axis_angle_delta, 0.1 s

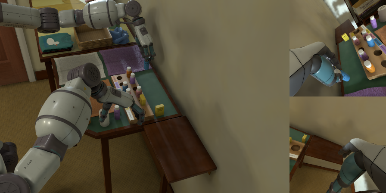R 599 -309 234, 0 0 -100, 96 -28 0, 119, tips 21 -14 152, 30 130 154, 6 130 155. L 874 174 130, 12 -3 -99, -20 98 -5, 14, tips 21 -41 153, 29 -75 155, 6 -76 155. Base. Camera 379 -1128 1134, 26 68 -68, 94 -33 3

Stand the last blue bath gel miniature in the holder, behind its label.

right position: 0.0 0.0 0.0
left position: -1.0 -3.2 0.1; rotation: -0.21 0.12 -0.97 2.1; gripper: 1.2; thumb: 0.0 -0.2 0.0; index: 0.0 0.1 0.0; middle: 0.0 0.1 0.0
base: 0.0 0.0 0.0
